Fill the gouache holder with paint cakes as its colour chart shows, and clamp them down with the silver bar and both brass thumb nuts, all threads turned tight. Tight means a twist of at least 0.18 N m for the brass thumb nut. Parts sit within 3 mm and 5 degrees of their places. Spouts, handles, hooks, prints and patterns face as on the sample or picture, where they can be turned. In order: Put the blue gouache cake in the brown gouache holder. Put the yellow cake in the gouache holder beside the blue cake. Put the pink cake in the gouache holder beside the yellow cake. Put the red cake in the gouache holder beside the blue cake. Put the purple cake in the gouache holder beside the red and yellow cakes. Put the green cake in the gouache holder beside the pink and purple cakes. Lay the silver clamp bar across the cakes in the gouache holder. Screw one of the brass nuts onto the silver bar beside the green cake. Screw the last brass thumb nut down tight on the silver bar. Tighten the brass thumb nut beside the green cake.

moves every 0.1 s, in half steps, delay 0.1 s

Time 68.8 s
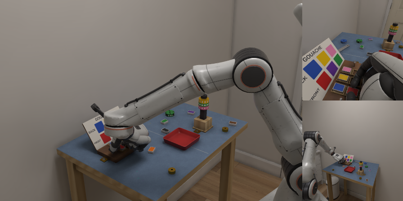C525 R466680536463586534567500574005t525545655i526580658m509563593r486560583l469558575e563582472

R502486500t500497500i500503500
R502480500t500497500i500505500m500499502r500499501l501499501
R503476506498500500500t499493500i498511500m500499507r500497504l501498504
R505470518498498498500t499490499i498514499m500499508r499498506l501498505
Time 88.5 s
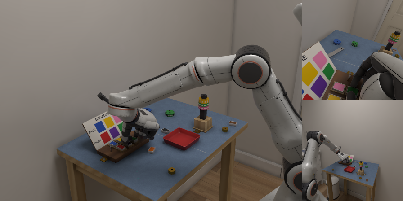C525 R477679549476594525570499571004t525546655i526581657m509563595r486559584l469557576e565582478

R502496500t500501500i500499500
R504492499t500499500i500501500
R504486499t500498500
R502480500t500497500i500503500
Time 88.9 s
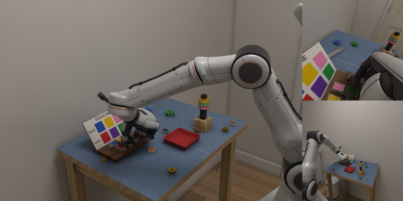C525 R477678549476594524570499571005t525546655i526582658m509563595r486559584l469557576e565582478

R502478502500498500500t500494499i499509499m500500503r500499503l500499502
R504476514498486500500t499489501i498513499m500499507r500501505l501498504
R508476527498474498500t499491500i498512499m499499508r500501505l501497504
R512480539498466498500t500497500m499500506r500501504l501498504
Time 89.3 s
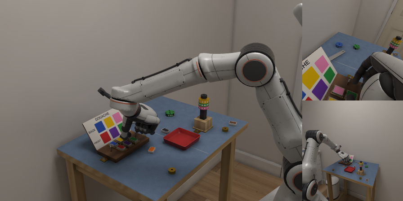C525 R477674550475594522565500576019t524537655i524593657m509562600r486559588l469556579e567581477

R512484543498464498500i500502500m500500504r500500503l501500503
R513488547500466498500m500500502r500499502
R513490549500466498500r500499502l500501502
R512494551500466498500
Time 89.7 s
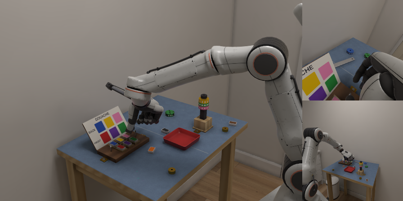C525 R479671561472595512539500592022t524536655i524597657m509562605r486559592l470555583e577577479

R512494551500466498500r500499501l500501502
R512496551498466498500r500499501
R510498551500466500500r500499501
R510498553500466500500r500499501
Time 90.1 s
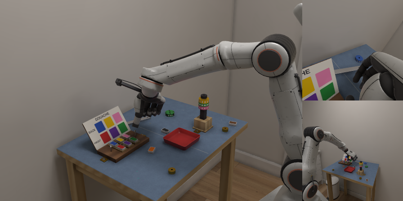C525 R481671572472596504514500599021t524536655i524597657m509562605r486558593l469556585e581576482

R510500551500466498500
R508500553500464498500
R506502552502466500500
R503506550502466500500
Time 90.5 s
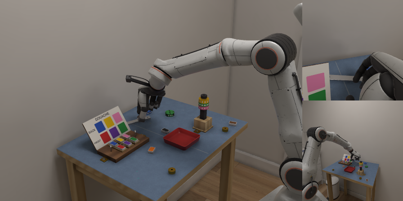C525 R482672583474596496487501599021t524537655i524597657m509562605r486557594l469556585e582577488

R499508549502466500500
R497512547500466500500
R492516544500468500500
R486522530502474500500
